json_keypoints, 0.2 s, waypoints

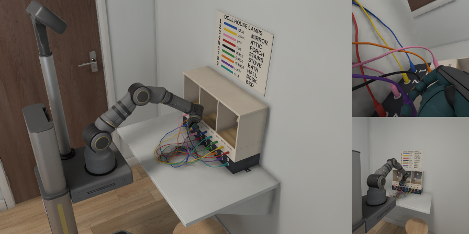R 610 71 98, 39 -6 -92, -1 100 -7, 2, tips 15 28 90, 15 48 91, 6 38 52. Base. Camera -234 -1272 1189, 40 74 -54, 88 -47 0
{"arm": {"points": [562.6, 78.2, 207.7, 609.9, 59.8, 98.4, 609.7, 81.8, 96.8], "thumb": [15.2, 28.5, 89.7], "index": [15.4, 47.8, 91.2], "middle": [5.6, 38.4, 52.0]}, "base": [0.0, 0.0, 0.000]}

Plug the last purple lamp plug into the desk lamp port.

{"arm": {"points": [568.4, 76.0, 206.6, 615.2, 60.5, 96.8, 613.9, 80.9, 95.2], "thumb": [15.9, 34.6, 87.4], "index": [16.6, 40.8, 87.1], "middle": [5.6, 38.0, 52.4]}}
